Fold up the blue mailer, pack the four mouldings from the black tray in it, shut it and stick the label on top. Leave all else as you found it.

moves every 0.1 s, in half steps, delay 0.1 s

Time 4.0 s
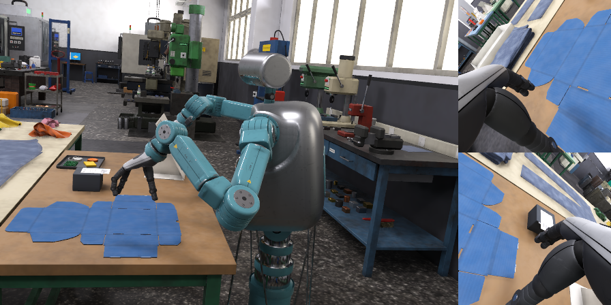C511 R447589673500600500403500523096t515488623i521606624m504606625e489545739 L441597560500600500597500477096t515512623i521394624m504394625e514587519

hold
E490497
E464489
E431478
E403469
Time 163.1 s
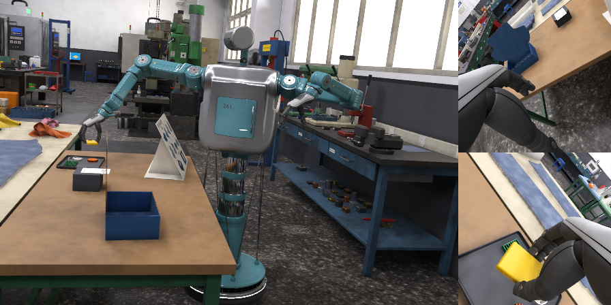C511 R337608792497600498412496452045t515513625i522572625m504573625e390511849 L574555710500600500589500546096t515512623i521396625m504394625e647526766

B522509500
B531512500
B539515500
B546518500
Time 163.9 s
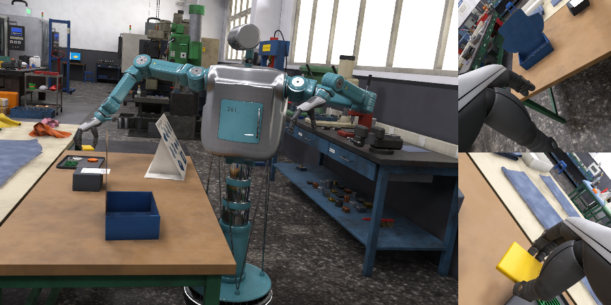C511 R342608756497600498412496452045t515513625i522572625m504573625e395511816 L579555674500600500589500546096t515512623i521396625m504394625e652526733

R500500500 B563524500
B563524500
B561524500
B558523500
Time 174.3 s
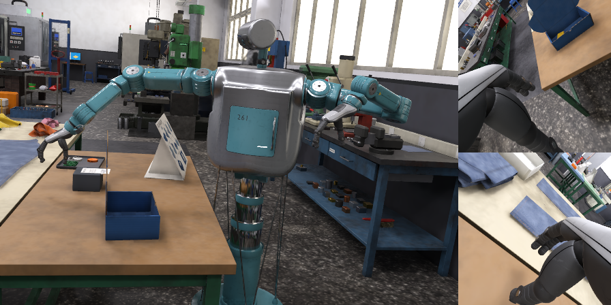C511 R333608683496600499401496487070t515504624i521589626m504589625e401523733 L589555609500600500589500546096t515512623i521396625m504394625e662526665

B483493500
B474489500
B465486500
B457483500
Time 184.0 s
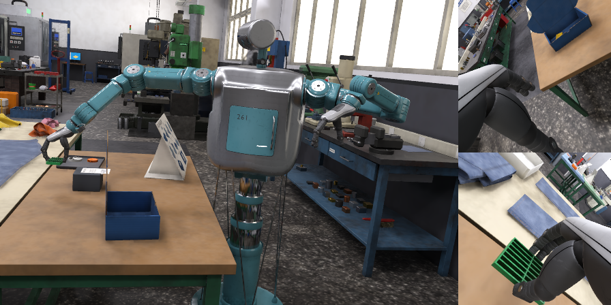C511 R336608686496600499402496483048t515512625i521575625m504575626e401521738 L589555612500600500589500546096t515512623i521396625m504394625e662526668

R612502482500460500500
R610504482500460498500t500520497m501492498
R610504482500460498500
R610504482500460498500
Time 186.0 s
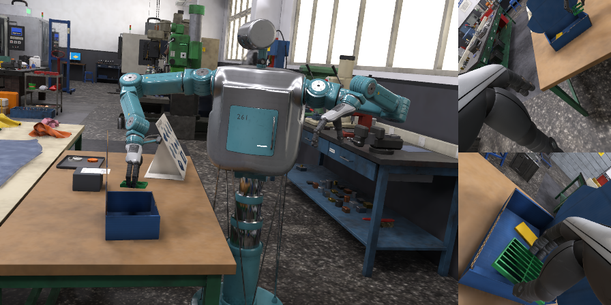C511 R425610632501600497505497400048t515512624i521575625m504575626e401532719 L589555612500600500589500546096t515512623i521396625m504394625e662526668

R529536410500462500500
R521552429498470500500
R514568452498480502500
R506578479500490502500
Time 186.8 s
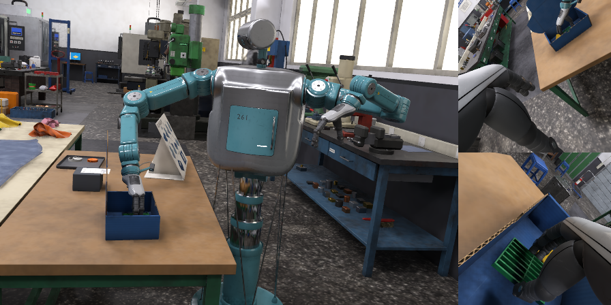C511 R432633610501600497536497407048t515512624i521575625m504575626e412547693 L589555612500600500589500546096t515512623i521396625m504394625e662526668

hold
hold
hold
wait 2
R498500502
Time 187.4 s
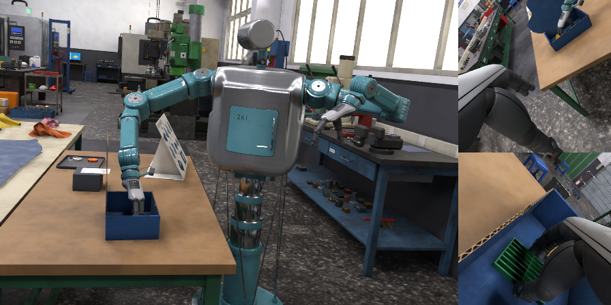C511 R432636610501600497536496407048t515512624i521575625m504575626e413548692 L589555612500600500589500546096t515512623i521396625m504394625e662526668

hold
R500500502
hold
hold
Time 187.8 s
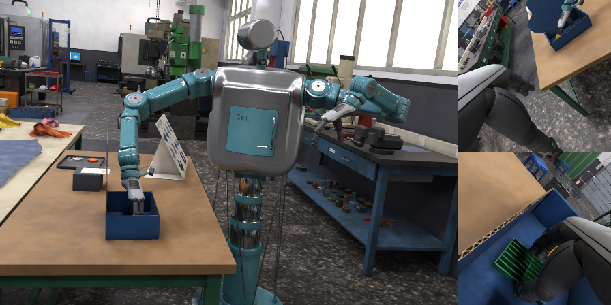C511 R432636611501600497536496407048t515512624i521575625m504575626e413548692 L589555612500600500589500546096t515512623i521396625m504394625e662526668

Rt501516498i500491499m500494498
Rt500505500i500497500m500498500
Rt500499500i500501500m500501500
Rt500499500i500501500m500501500
Rt500498500i500502500m500502500
Rt500498500i500502500m500502500
Rt500495500i500507500m500507500
Rt500495500i500508500m500508500
Rt500498500
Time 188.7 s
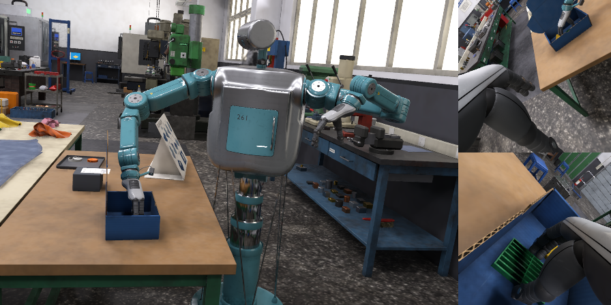C511 R432636611501600497536496407057t515508624i521580626m504580626e412548692 L589555612500600500589500546096t515512623i521396625m504394625e662526668

Rt500502500
R500494500
R500456500
R500416500
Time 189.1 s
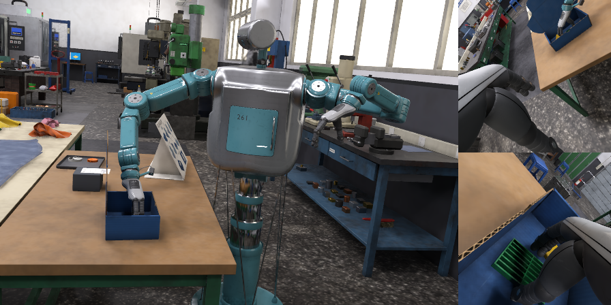C511 R432635611502600497536496407064t515507624i521586626m504586626e412548693 L589555612500600500589500546096t515512623i521396625m504394625e662526668

R499398504500502500500
R498404512500506500500t500497500i500503500m500504500
R492424529500514498500t500491500i500509500m500509500
R486448548498524498500m500509500
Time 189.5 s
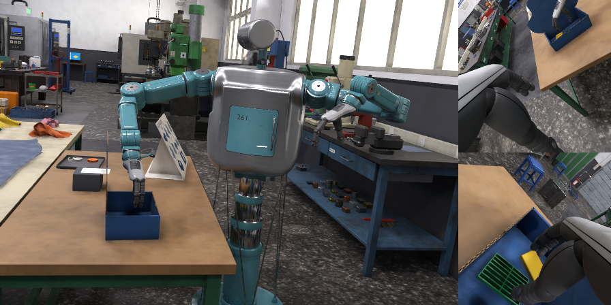C511 R432617612501600496534496406064t515507625i521587626m504587626e406538698 L589555612500600500589500546096t515512623i521396625m504394625e662526668

R480470565498532498500
R477484573498536498500
R474496576498538498500
R472500576499538496500
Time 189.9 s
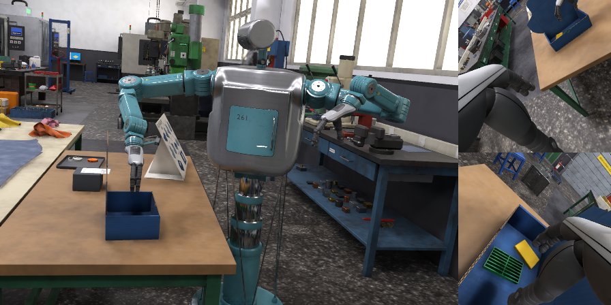C511 R429609622501600495516495402081t515499625i521595626m504595626e401533713 L589555612500600500589500546096t515512623i521396625m504394625e662526668

R470502576497538495500
R470502576498538498500
R470502574498540498500
R470502574498540498500
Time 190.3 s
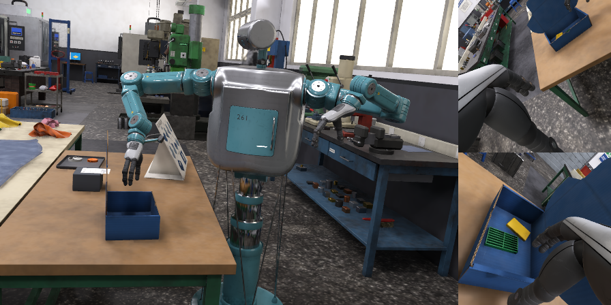C511 R422609640501600492485493401082t515498624i521595626m504595626e400528728 L589555612500600500589500546096t515512623i521396625m504394625e662526668

R472502576496538497500
R472502576496538497500
R470502576498538498500
R468502575498538498500
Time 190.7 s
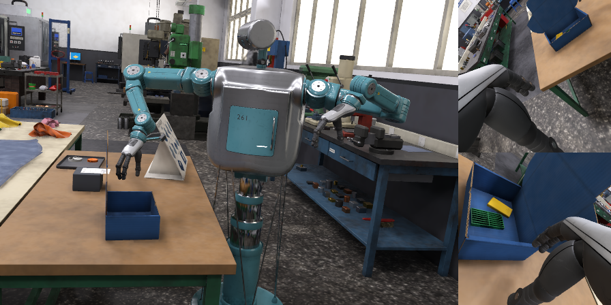C511 R416609656500599489458491410082t515498624i521595626m504595626e401521738 L589555612500600500589500546096t515512623i521396625m504394625e662526668

R463502568498538498500
R456502562498538498500
R449502557498538498500e510482531
R444502552498540498500
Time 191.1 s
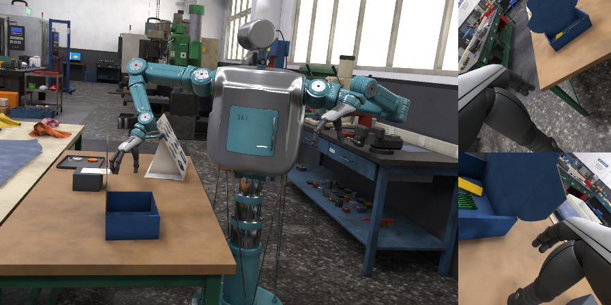C511 R409609669499599488437490423082t515498624i521595626m504595626e403515745 L589555612500600500589500546096t515512623i521396625m504394625e662526668

R436500542496540497500
R431500539498538498500
R428500534498538498500
R428500534498538500500
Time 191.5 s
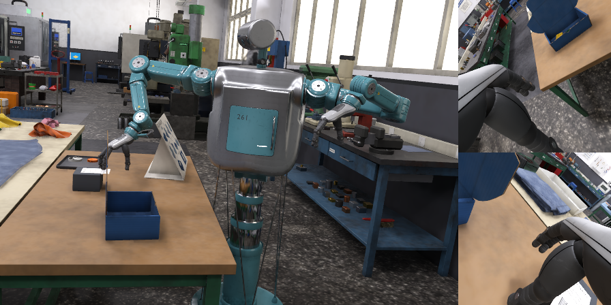C511 R394609681498599486415491448082t515498624i521595626m504595626e405512750 L589555612500600500589500546096t515512623i521396625m504394625e662526668

R428498534498538500500
R428498534496538497500
R428498534496538497500
R425500536498538498500
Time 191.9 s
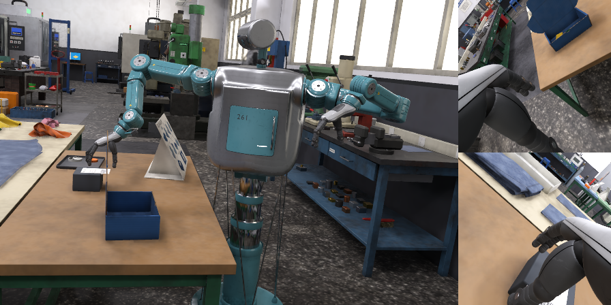C511 R379609688495599485404491474082t515498624i521595626m504595626e405511751 L589555612500600500589500546096t515512623i521396625m504394625e662526668

R426500534498538500500
R428500534498538500500
R428498534498538498500
R428498534498538498500
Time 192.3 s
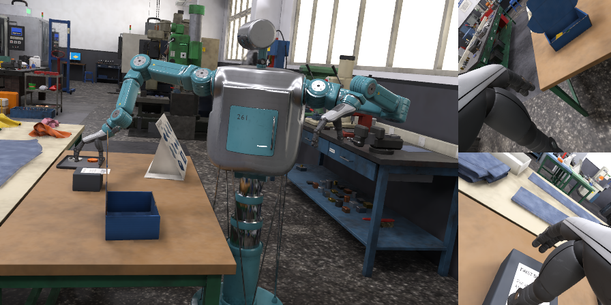C511 R363609696493599485400493502082t515498624i521595626m504595626e405511751 L589555612500600500589500546096t515512623i521396625m504394625e662526668

R428500534498538500500
R428500534498538500500
R428500534498538498500
R428498534498538498500
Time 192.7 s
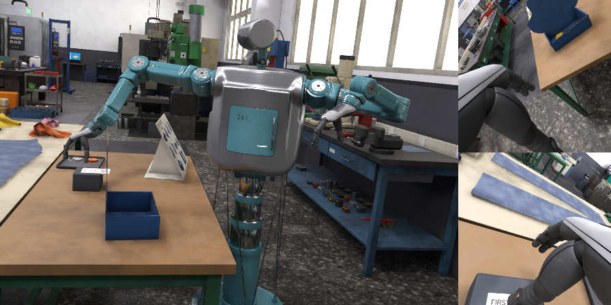C511 R347609703490599486405495530082t515498624i521595626m504595626e404513748 L589555612500600500589500546096t515512623i521396625m504394625e662526668

R428498534498538500500
R432498533498536500500
R457498520498522500500
R484500507500508500500
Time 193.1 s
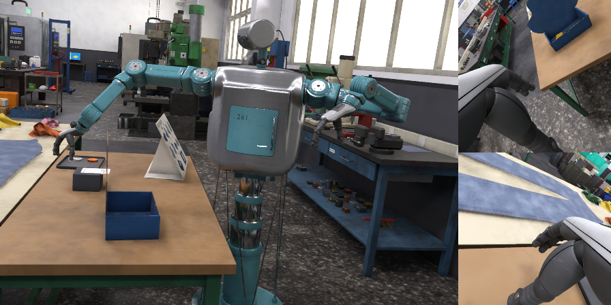C511 R332609710489598487416497555082t515498624i521595626m504595626e402518742 L589555612500600500589500546096t515512623i521396625m504394625e662526668

hold
hold
B499500500
B495498500
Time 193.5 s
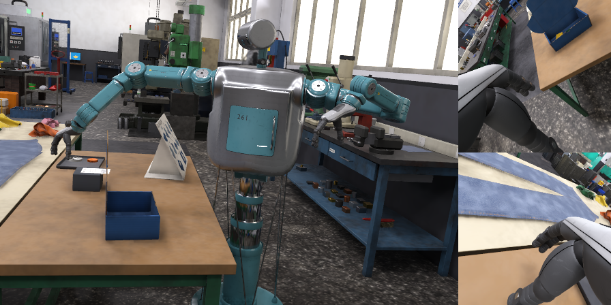C511 R330609711488598487418498558082t515498624i521595626m504595626e401519741 L589555612500600500589500546096t515512623i521396625m504394625e662526668

B488494500
R500500502 B478491500
B469487500
B462484500
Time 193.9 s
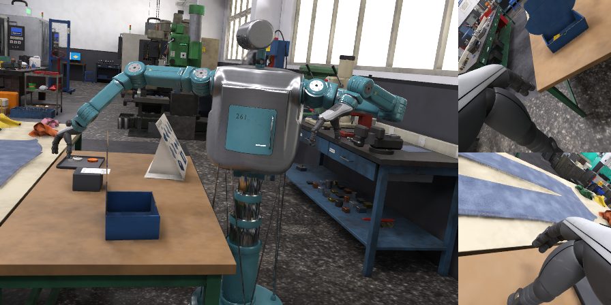C511 R329609718488599488418497558082t515498624i521595626m504595626e400519746 L588555619500600500589500546096t515512623i521396625m504394625e661526673

B455481500
B449478500
B444476499
B441475499
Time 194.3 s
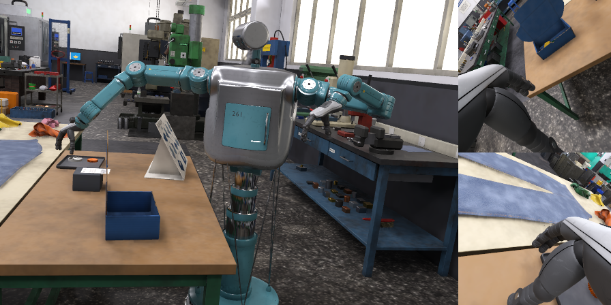C511 R324608740488599488418497558082t515498624i521595626m504595626e397519767 L583555641500600500589500546096t515512623i521396625m504394625e657526694

B438474500
B437473500
B438473500
B440474500
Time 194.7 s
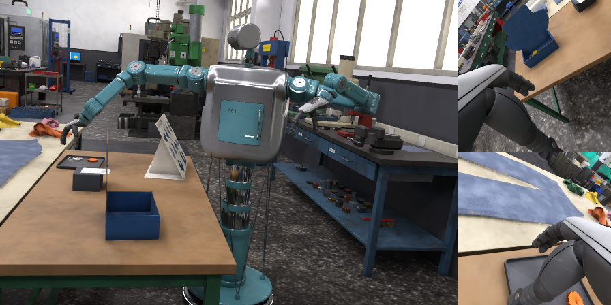C511 R319608770488598487418497558082t515498624i521595626m504595626e391519796 L578555670500600500589500546096t515512623i521396625m504394625e652526722

B442476500
B446478500
B452480500
B459482499
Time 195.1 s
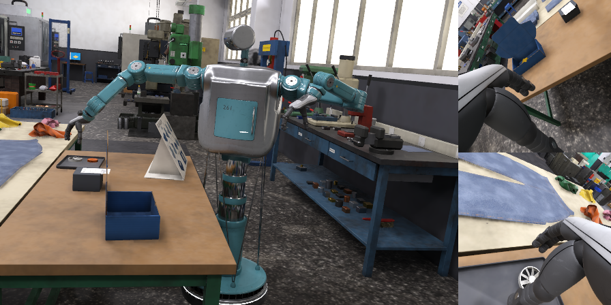C511 R315609794488598487418498558082t515498624i521595626m504595626e386519823 L574555694500600500589500546096t515512623i521396625m504394625e647526750

B466485499
B474489500
B482492500
B491496500
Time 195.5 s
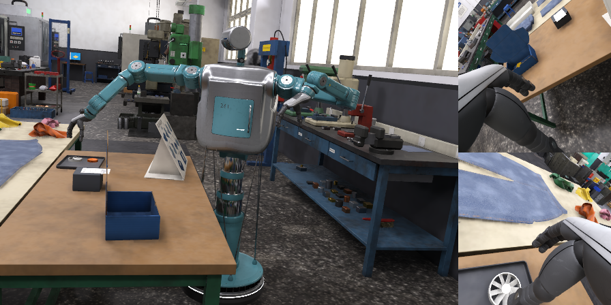C511 R311609812488598487419498558082t515498624i521595626m504595626e383519840 L570555712500600499589500546096t515512623i521396625m504394625e643526766

hold
hold
hold
hold
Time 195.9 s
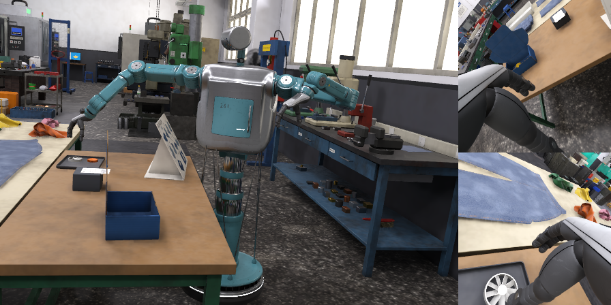C511 R311609812488598488419497558082t515498624i521595626m504595626e383519842 L570555713500600500589500546096t515512623i521396625m504394625e643526768

hold
hold
hold
R503536495i500501500
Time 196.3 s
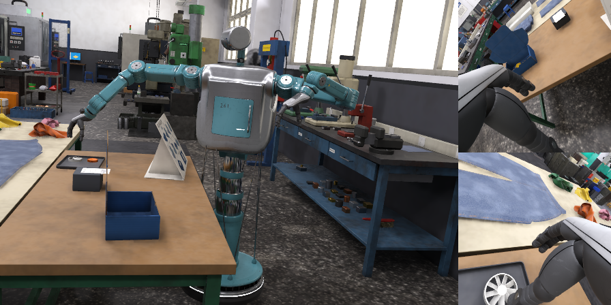C511 R311609813488598487419497558082t515498624i521595626m504595626e383519842 L570555713500600500589500546096t515512623i521396625m504394625e643526768

R504572491
R504584491
R501576494
R502570498
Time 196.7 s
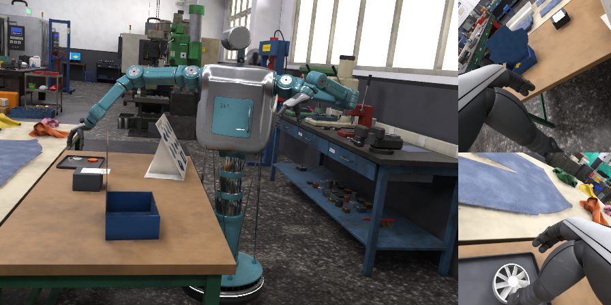C511 R312622811488599487419498558082t515498624i521596626m504595626e382526836 L570555713500600500589500546096t515512623i521396625m504394625e643526769

R502562500500500502500
R500550500
R500536500
R500518500
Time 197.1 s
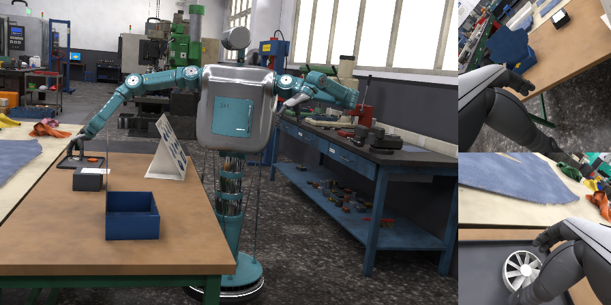C511 R312634811488598487418497558082t515498624i521596626m504595626e383536829 L570555713500600500589500546096t515512623i521396625m504394625e643526768

R500506500
Rm500501500
Rt500502500i500499500m500498500
Rt500508500i500493500m500492500
Rt500512500i500489500m500488500
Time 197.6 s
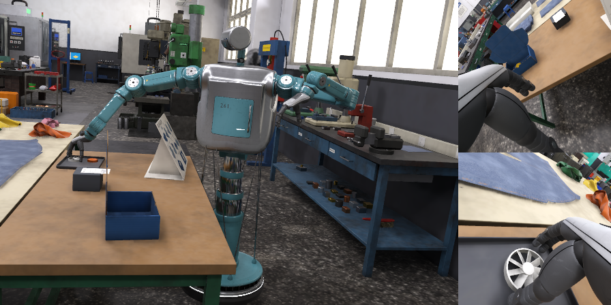C511 R312636811487598488419497558081t515499624i521595626m504595625e383538828 L570555713500600500589500546096t515512623i521396625m504394625e643526769

Rt500512500i500490500m500488500
Rt500503500i500501500m500498500
Rt500506500i500498500m500499500
Rt501513500i500492500m500497500
Rt501518499i500488499m500495499
Rm500494499
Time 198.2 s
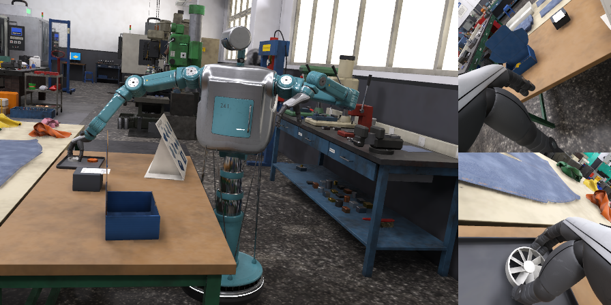C511 R312636811487598487419497558063t515508625i521586626m504587625e383538828 L570555713500600500589500546096t515512623i521396625m504394625e643526768

Rt501519498i499488499m500492499
Rt501519498
hold
hold
R500476500
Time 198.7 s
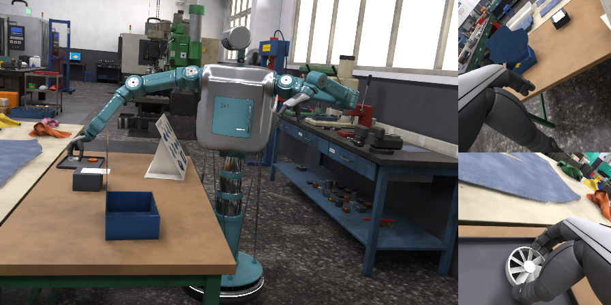C511 R312636811488598487418497558061t515509624i521585625m504585625e383538828 L570555713500600500589500546096t515512623i521396625m504394625e643526768

R500448498
R498420500
R500406500
R500398502
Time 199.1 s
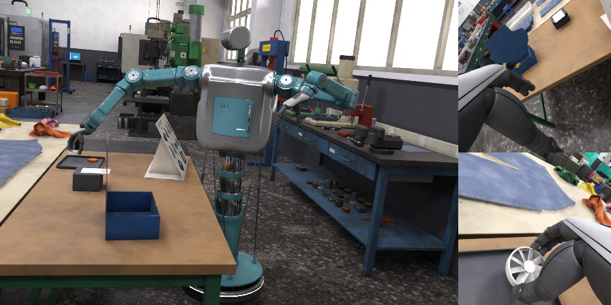C511 R312623811487598487419497558061t515509624i521585625m504585625e382530833 L570555713500600500589500546096t515512623i521396625m504394625e643526768

R500406500
R500442500
hold
R500500498
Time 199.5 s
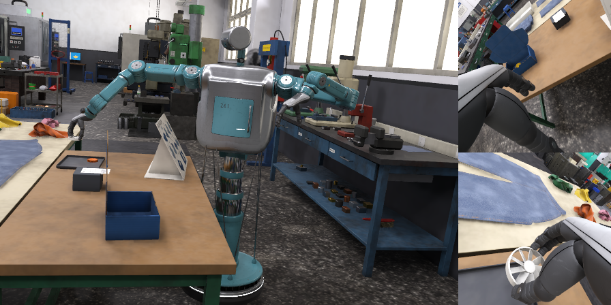C511 R312608811487598487418497558061t515509624i521585625m504585625e383519842 L570555713500600500589500546096t515512623i521396625m504394625e643526768

hold
B501500500
B505502500
B512506500
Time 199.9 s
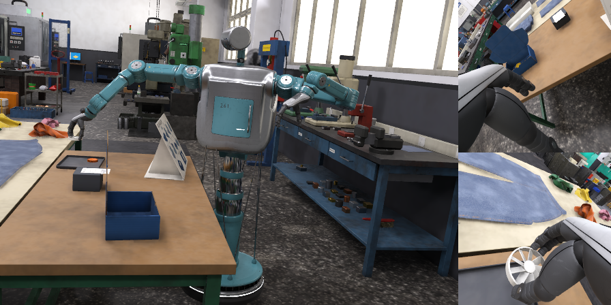C511 R312608811487598487419497558061t515509624i521585625m504585625e383519842 L570555713500600500589500546096t515512623i521396625m504394625e643526768

B522510500
B531514500
B538517499
B545520499
